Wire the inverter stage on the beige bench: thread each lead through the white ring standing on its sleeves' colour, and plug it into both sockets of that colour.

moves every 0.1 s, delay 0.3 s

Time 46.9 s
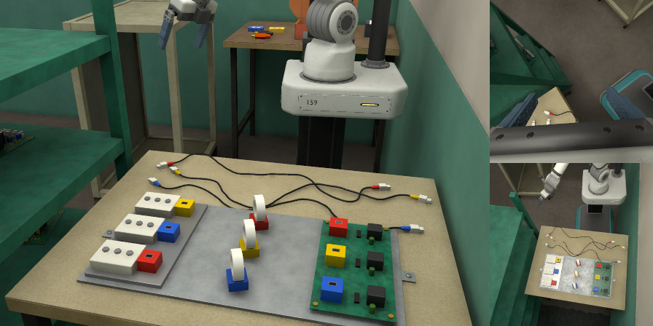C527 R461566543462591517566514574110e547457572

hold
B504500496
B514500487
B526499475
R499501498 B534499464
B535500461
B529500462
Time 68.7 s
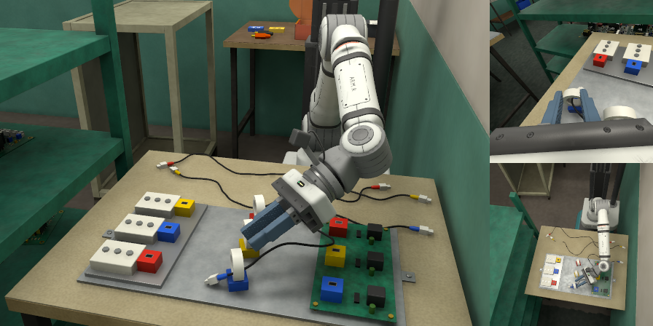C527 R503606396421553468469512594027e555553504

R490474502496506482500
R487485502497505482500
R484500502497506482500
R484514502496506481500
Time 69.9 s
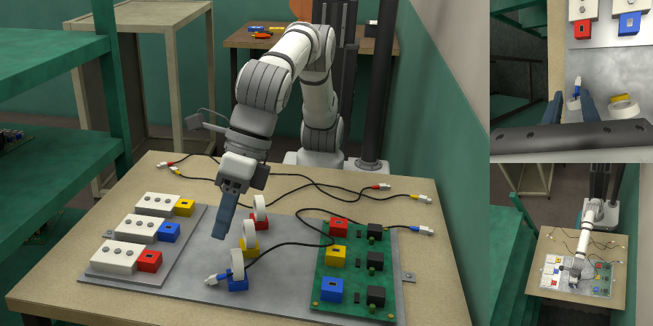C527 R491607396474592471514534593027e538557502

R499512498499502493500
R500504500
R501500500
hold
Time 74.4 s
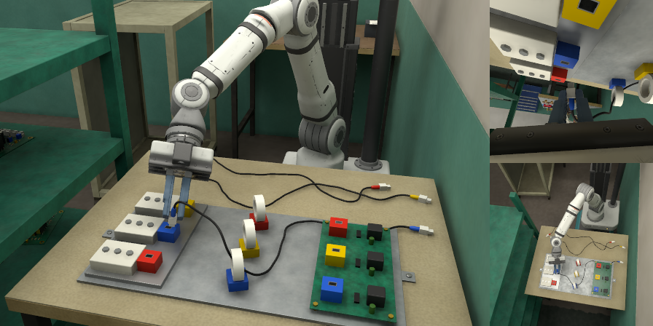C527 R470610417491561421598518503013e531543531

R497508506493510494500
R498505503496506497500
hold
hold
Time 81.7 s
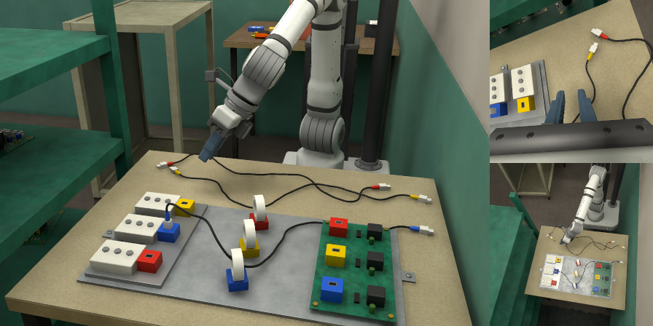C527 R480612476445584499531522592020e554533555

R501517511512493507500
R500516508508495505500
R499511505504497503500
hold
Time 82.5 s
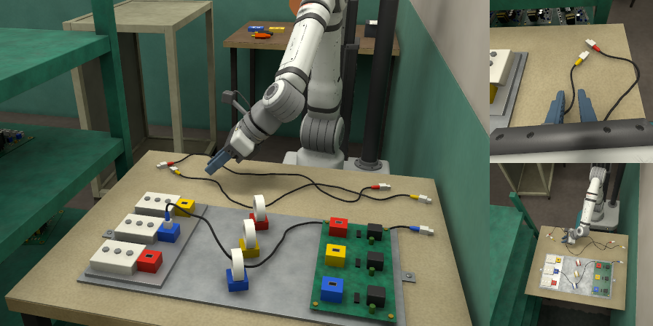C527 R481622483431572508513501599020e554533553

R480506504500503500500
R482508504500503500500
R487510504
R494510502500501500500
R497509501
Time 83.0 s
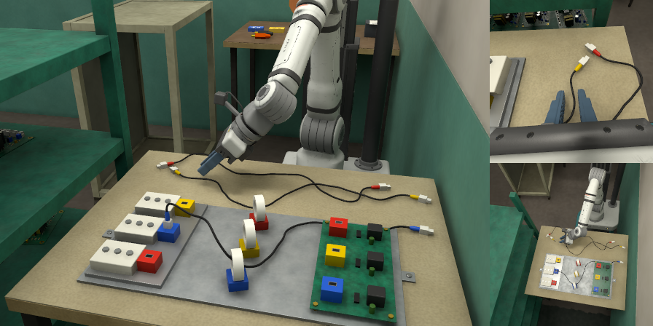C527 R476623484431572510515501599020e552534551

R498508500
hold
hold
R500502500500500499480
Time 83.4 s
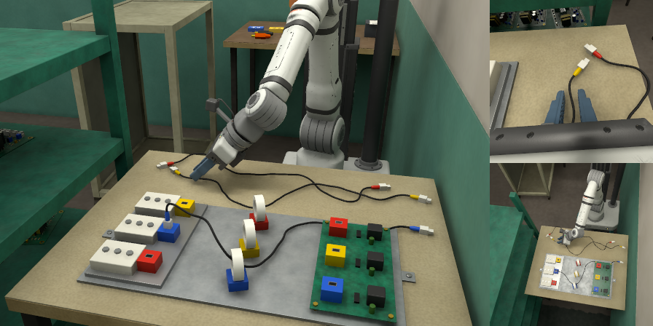C527 R472627485432572512517501598020e550534548

hold
hold
R500502500500500500500
hold
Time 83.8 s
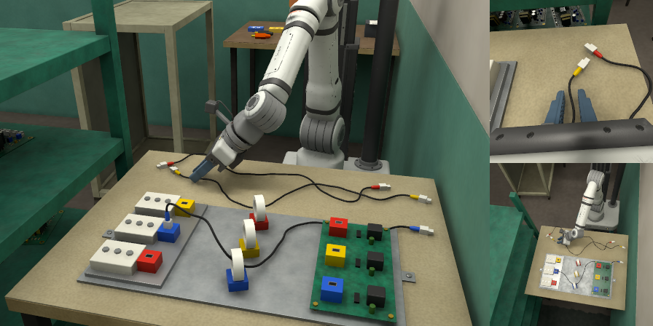C527 R472628485432572512517501598020e549535547

hold
hold
hold
hold
hold
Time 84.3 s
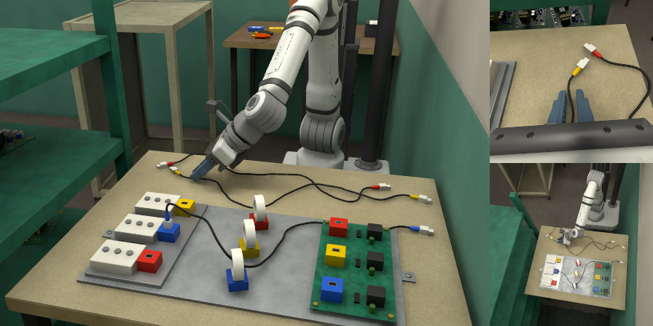C527 R472628485432572512518500598010e549535547

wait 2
R507492494500498501500
R515482489500496503500
R526473483500494505500
R532472479501493505500
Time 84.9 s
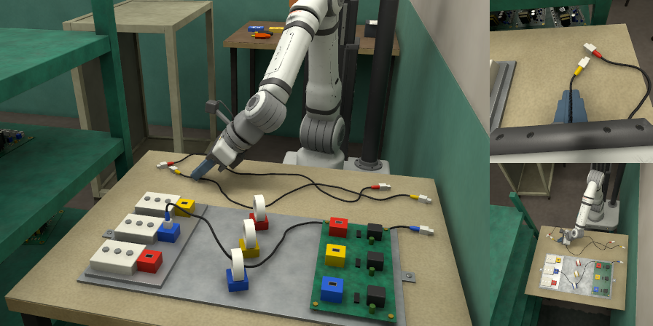C527 R472628485432572512517500598003e549535547

R538474475501493505500
R540477473500493505500
R542481471500492506500
R542484470500492506500
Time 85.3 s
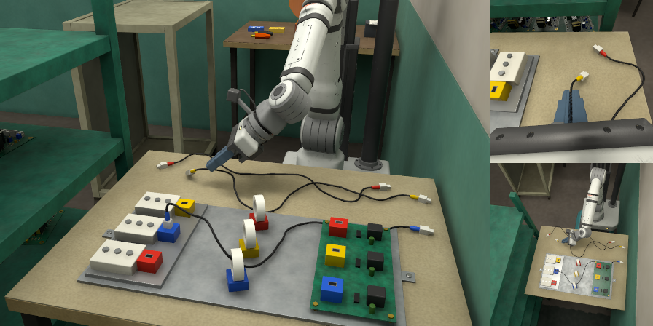C527 R484617478426567506509500600003e554534551

R542486469500493506500
R542488468500493505500
R541490466500492506500
R540492465499492506500
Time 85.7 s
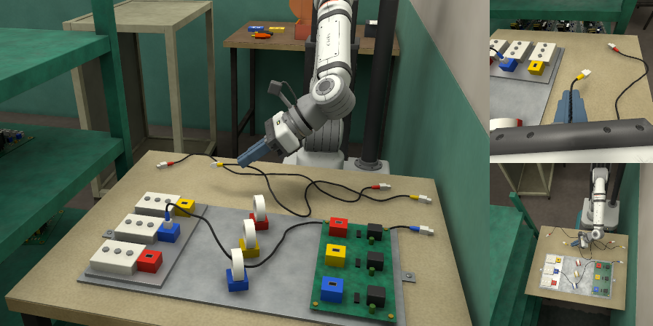C527 R503609464420560497497500600003e558534550

R539495462499492506500
R537497460499492506500
R532501456499492505500
R525503454498493505500
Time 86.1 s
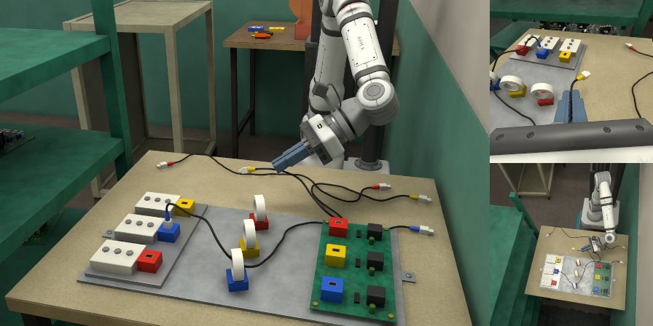C527 R520605449416553488486500599003e561535541

R513508452498493506500
R503511454498492506500
R492512461499493505500
R487510471499494504500
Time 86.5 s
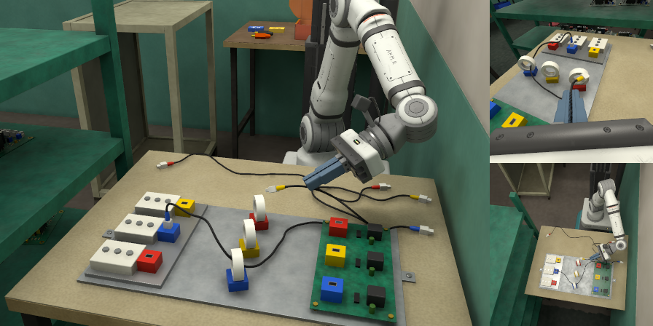C527 R531606433414547479477501597003e565539531

R489506484
hold
hold
hold
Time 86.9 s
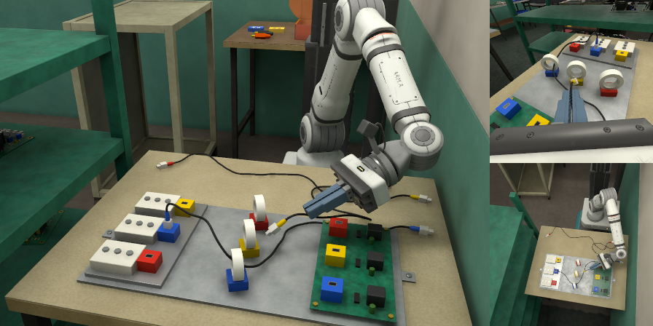C527 R528611418413540471468500595003e566544518

hold
hold
R495501498499500502500
R490502496498500505500
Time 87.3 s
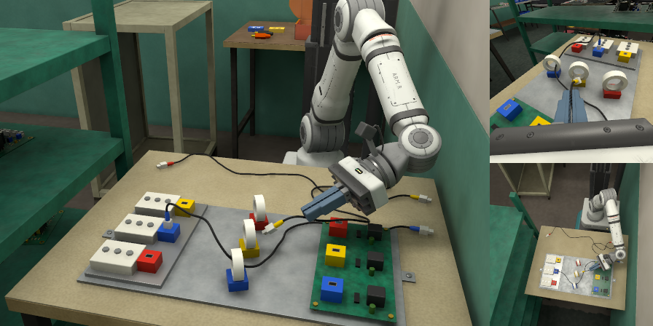C527 R527611418413540471468500595003e566545517

R487504496498501505500
R486503498499501503500
R485503499
R485504500
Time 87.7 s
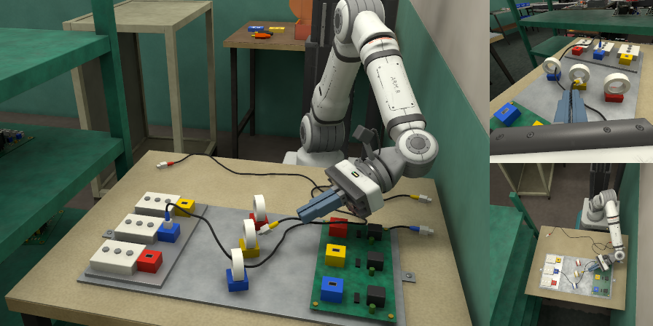C527 R525612417412536470468500595003e565545516

R486505500
R486505499500500499500
R486505499501501497500
R486506500501502495500
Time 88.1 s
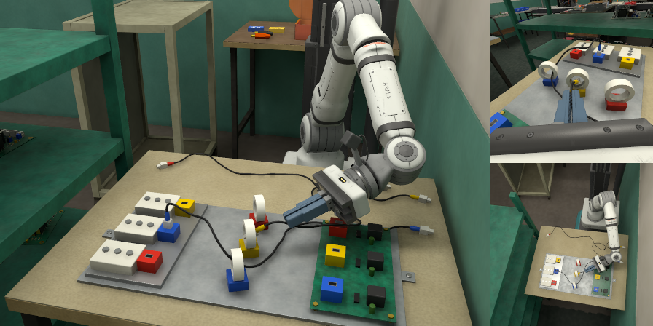C527 R518613416411535471469500595003e563546514

R487506500502504494500
R487506499502504494500
R489505498502504494500
R490505499501503495500
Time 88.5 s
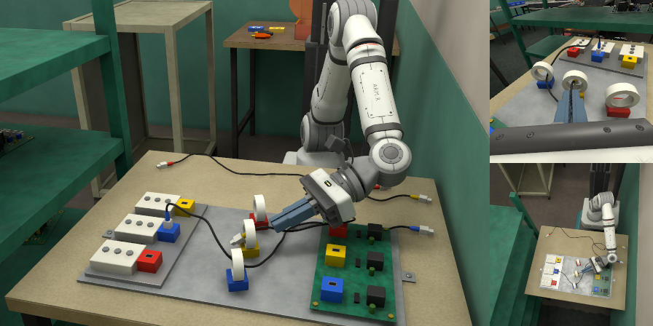C527 R513616416412539473471501596003e561546514

R492504500501502496500
R494503500501501497500
hold
hold
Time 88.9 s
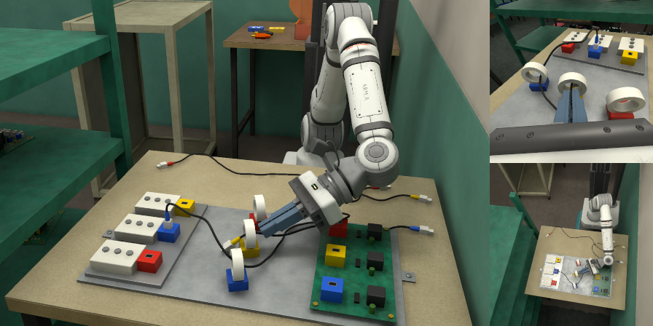C527 R508618416414547478476500597003e559548511

R500500500
hold
R500500500500501500519
hold
R500500500500500500500
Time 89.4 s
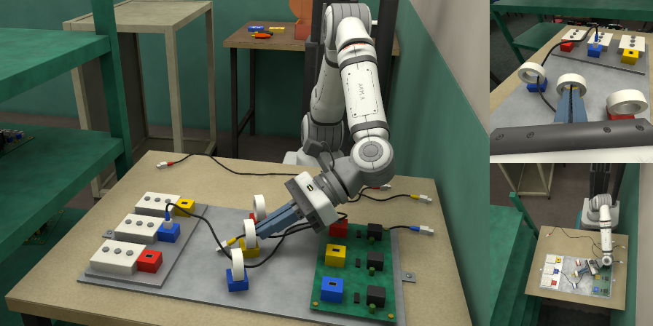C527 R507619416415549479477500597003e558548511

hold
hold
hold
hold
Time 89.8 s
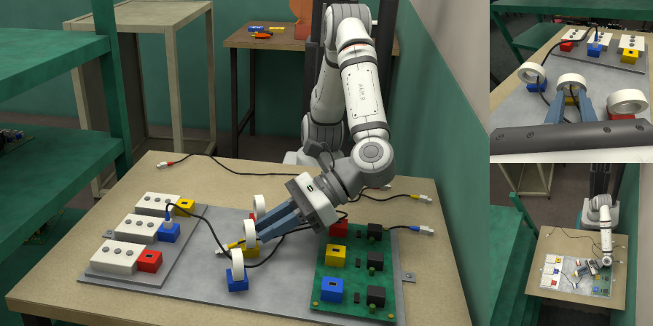C527 R507619416415549480477500597022e558548511

hold
hold
hold
hold
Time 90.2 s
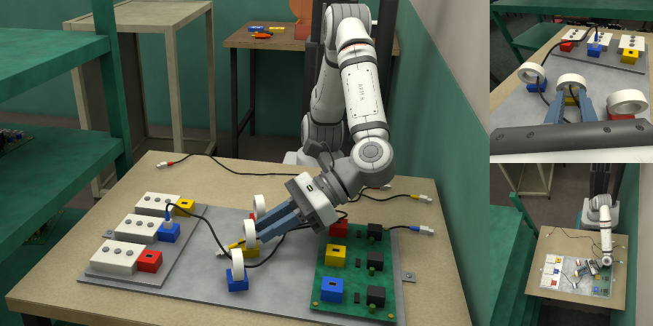C527 R507619416415549480477500597022e558548511

hold
R501496500496499497500
R501491500492497494500
R501487502488496491500
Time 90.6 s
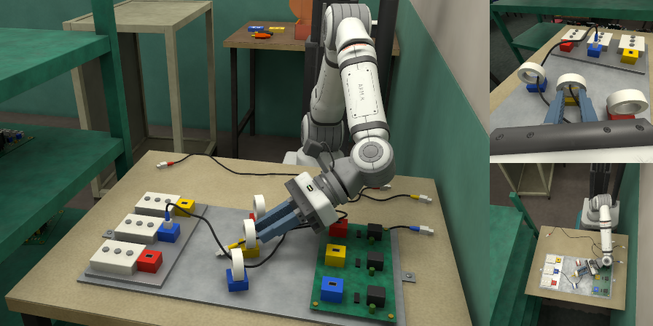C527 R507619416415549480477500597022e558548511

R501486501487496489500
R500485502486496488500
R498484502487496487500
R496485502488496485500
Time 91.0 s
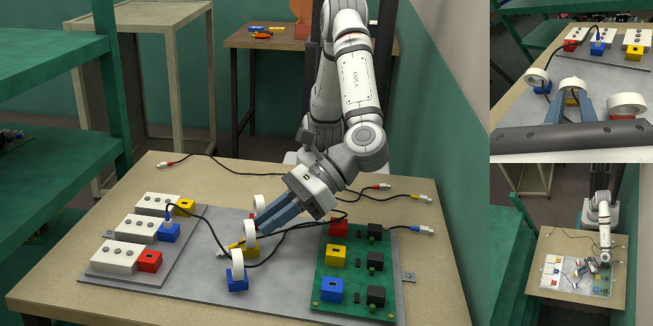C527 R508615416421553470474515595022e557545516

R493486502488497484500
R489490503489497484500
R487494504491497484500
R485499504492498483500
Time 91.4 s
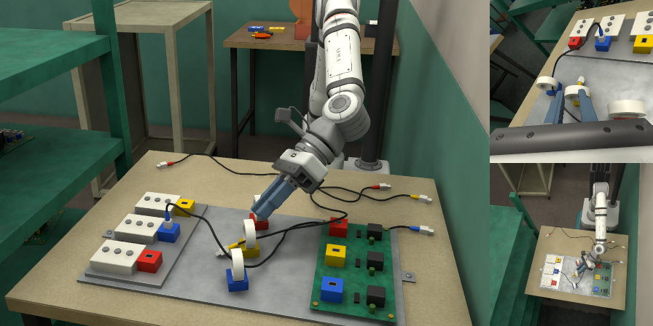C527 R506609416434561456474537589022e555540528

R485503503493498482500
R485507503495498481500
R486510502496499481500
R488513500497500481500
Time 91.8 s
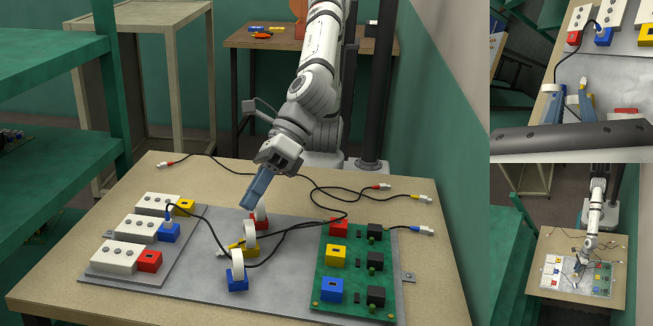C527 R501607418451568445482554582022e552537535

R489516499499500481500
R491517498501500480500
R494517496502501481500
R497515494502501484500
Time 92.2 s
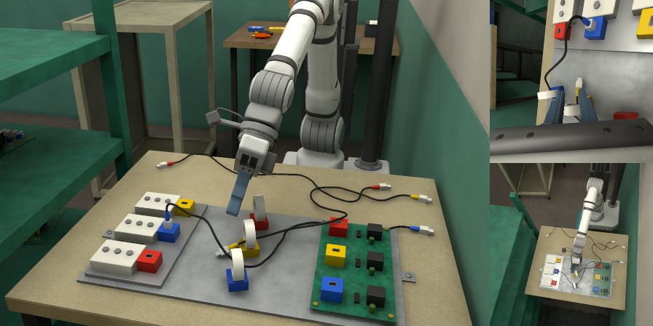C527 R495611418471575441497561579022e547538535

R499513495502501487500
R499507497502500492500
hold
R501500500500500500500
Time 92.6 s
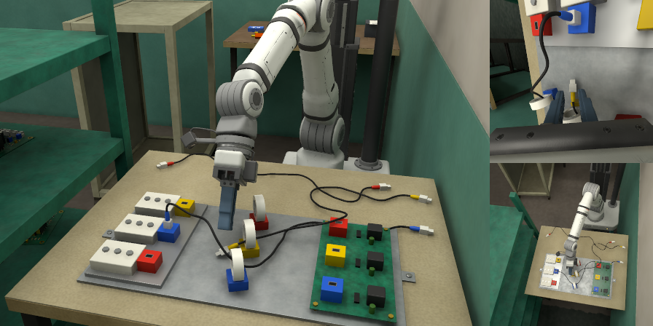C527 R492618417490582443513558581022e540541529

hold
hold
R500498500501499505500
R500497499503497510500
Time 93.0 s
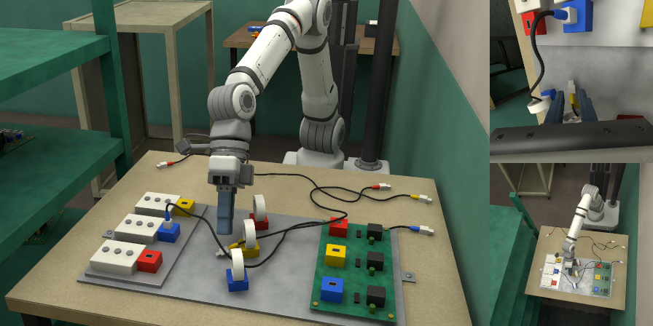C527 R492619416494583444516556581022e538542527

R501496498505495514500
R501497497506494515500
R501496497508494516500
R501496496509494516500
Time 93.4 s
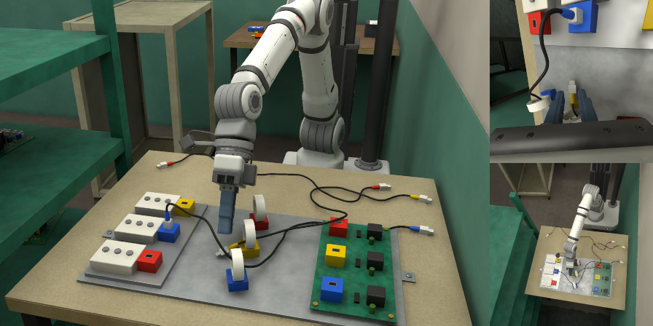C527 R493619416488583446508555583022e539542527

R501496495510493516500
R501497496511493515503
R501497496512493514500
R502497495513493512500
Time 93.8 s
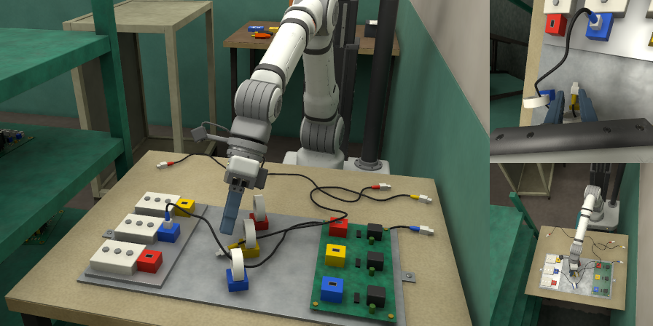C527 R493617414473585454489544589022e542542525

R501497495515493511500
R501497495515493510500
R501498495516493508500
R502498495517493507500
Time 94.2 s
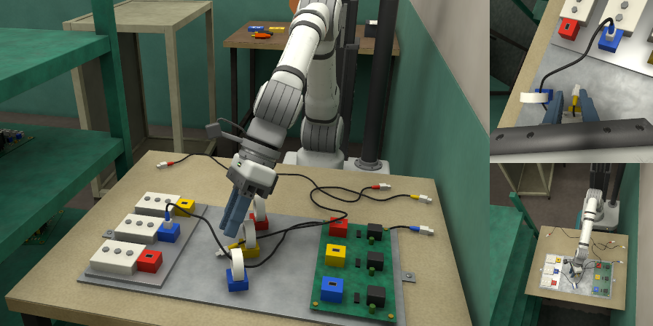C527 R494616412461586466473524593025e544544520

R502499494517492506500
R502499494517492504500
R500500496517492502500
R500503496518492501500
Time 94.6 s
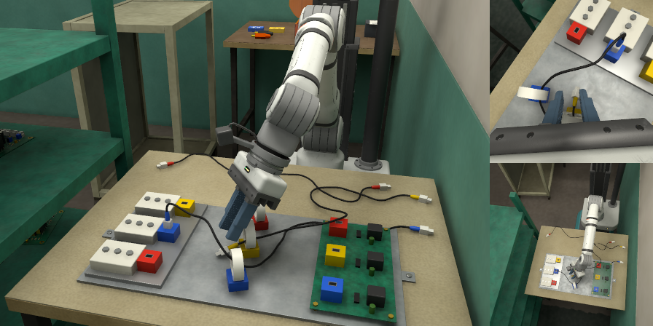C527 R494615410454587482461498592025e544549511

R500504497518492500500
R500505499517492498500
R499505501517492496500
R499505502516492495500
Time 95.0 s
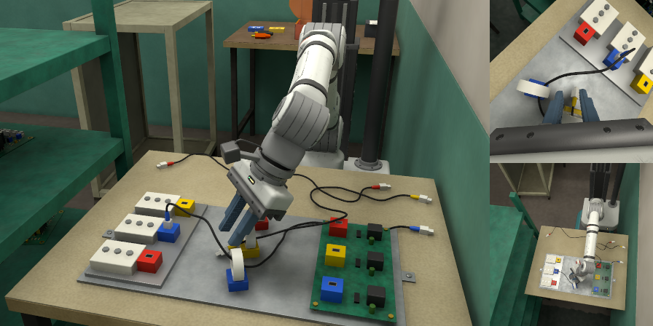C527 R494616408452588499451475583025e544556501

R499505501514493495500
R499503502511494496500
R499502501506496498500
hold
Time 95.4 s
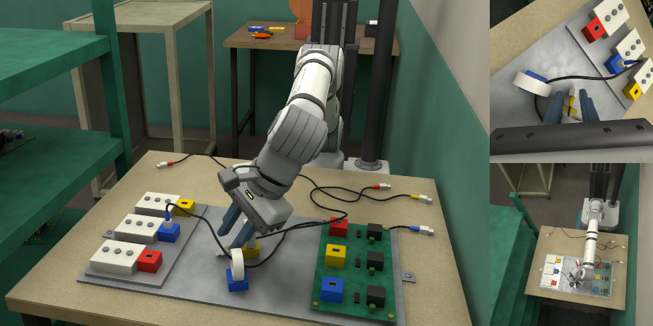C527 R494618409457589514440459569025e541566492

R500499500500500500500
R500500500
R500500500499501500500
R500498501496502502500
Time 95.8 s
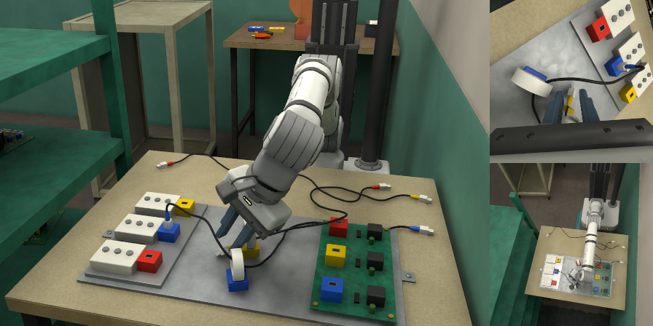C527 R494619409458589519436456563025e540570488

R500495502492504504500
R500492503487507505500
R500491504484508506500
R499492505483508505500
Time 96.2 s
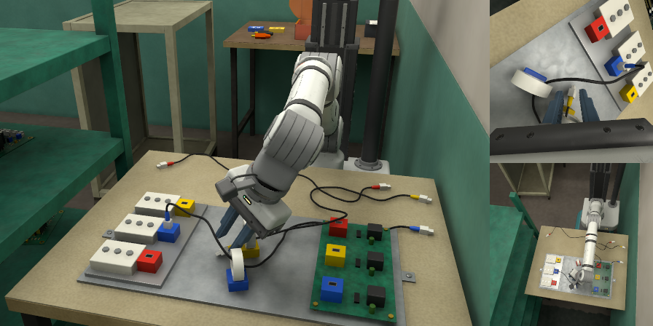C527 R494618409457589517438457566025e540569489

R499492505482508504497
R498493506482508502500
R499493507482508500500
R499494507482508498500
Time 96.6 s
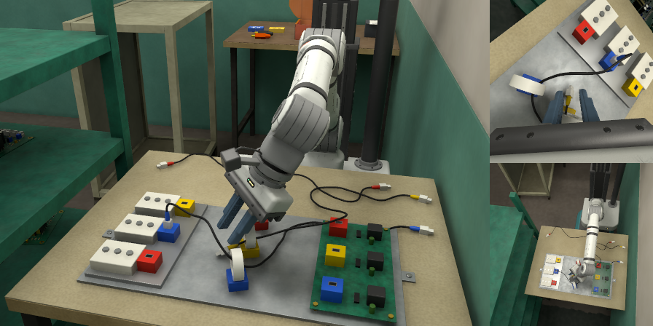C527 R494615411451587500450472582025e544556501

R499496507481507497500
R498497508482507496500
R498498508482507494500
R499500507483507492500
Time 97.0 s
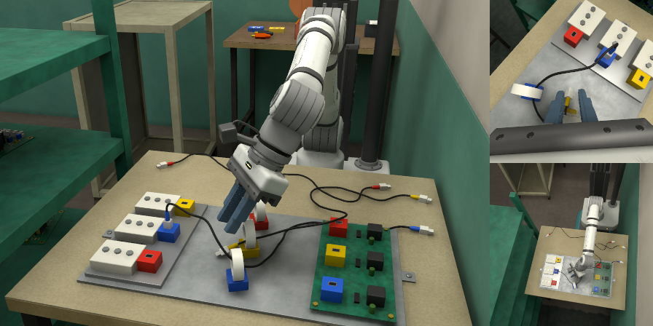C527 R493613413452586483460496592022e545548513

R499502508484506491500
R499504507485506490500
R499505505485506488500
R499506503486506487500
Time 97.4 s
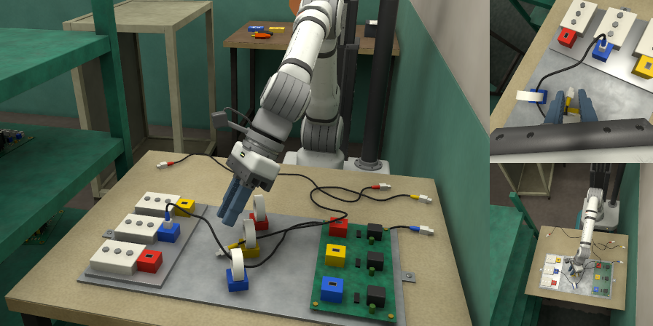C527 R492612417458584466470523593022e545542523

R499507502487506486500
R500508500489505485500
R500508499490505484500
R501507498491505483500
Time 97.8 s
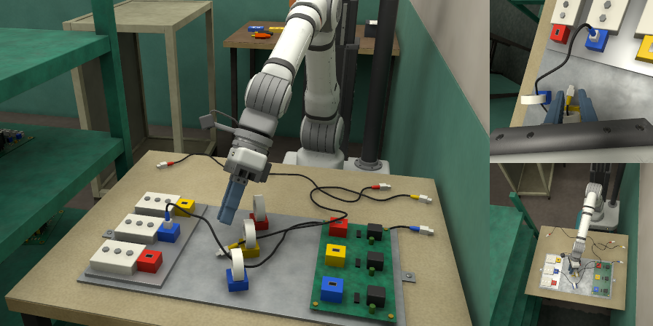C527 R492615418469582452485545588022e544540529

R501506498492505483500
R501506497493504485500
R501505497495503488500
R500502498498502493500
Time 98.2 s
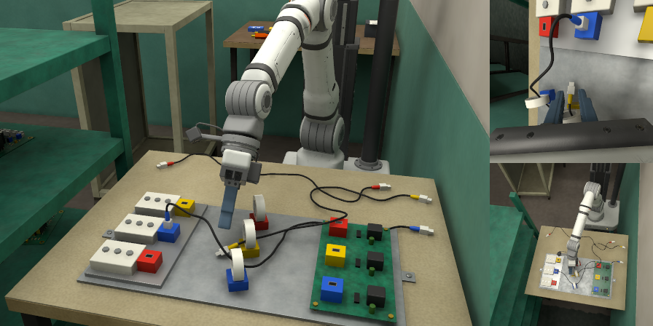C527 R492618418483581444501557582022e542540530

hold
R500499500500500499500
hold
hold
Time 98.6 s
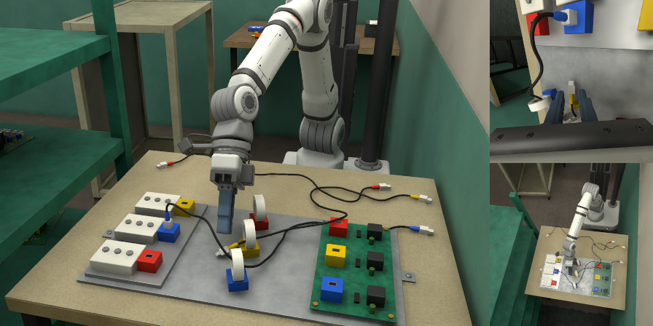C527 R492619417492580440513560579022e539541529

R502504497502500500500
R502509493505500501500
R502511491505500501500
R502511491503500500500
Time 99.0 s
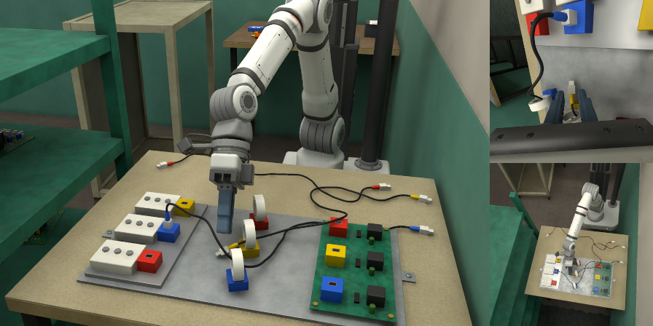C527 R492619417492580440513560579022e539541529

R502508493
R501507495
R500503498
hold
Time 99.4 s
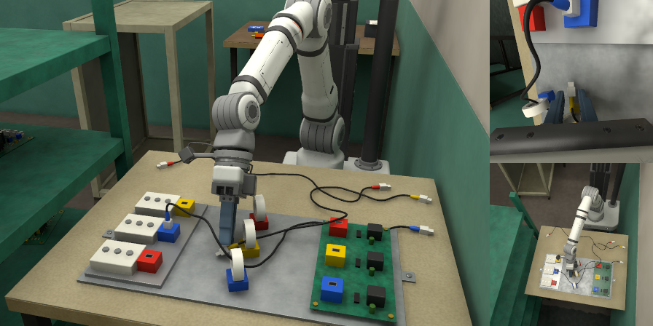C527 R493624413492583445513556582022e538544524

hold
hold
R500500500500500500478
hold
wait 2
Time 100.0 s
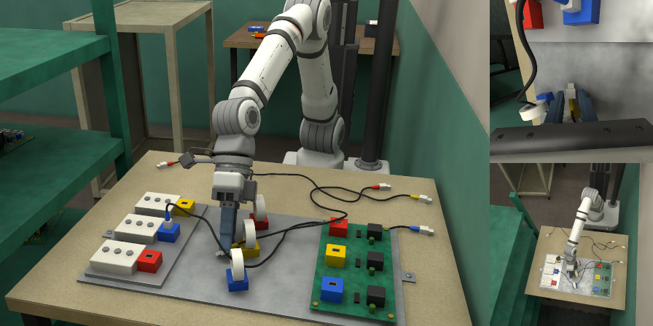C527 R493625412492583445513556582022e537544523

hold
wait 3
R497497501499503497500
R493495501497506494500
R489492503495510491500
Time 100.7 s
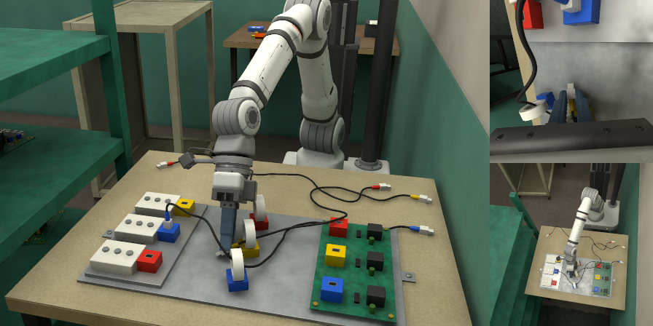C527 R493625412492583445513556582013e537544523

R487491505494512489500
R487489507493513488500
R488490509493513488500
R489490511493513488500
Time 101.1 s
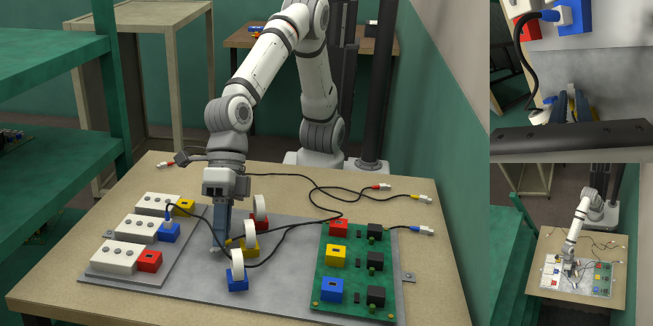C527 R490623413494581441527558577013e536544524

R489491512493513488500
R490491513494513488500
R491491513494513488500
R492492514493513488500
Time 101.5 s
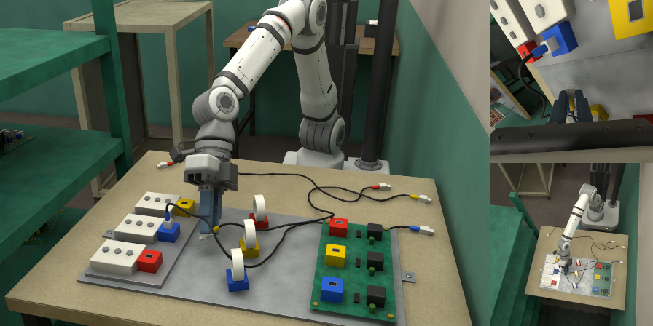C527 R485619417496575434550558564013e535542528

R492492514493513488500
R492492515494513488500
R492493515494512488500
R493493515493513488500
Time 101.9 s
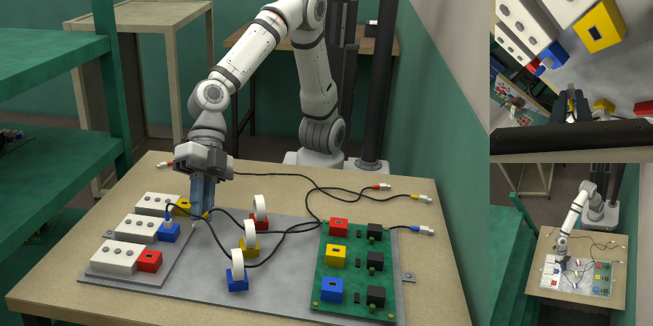C527 R481615422496569428571553547013e536540533

R493494515493513487500
R493493516493513488500
R493494516494513488500
R493495516494513488500
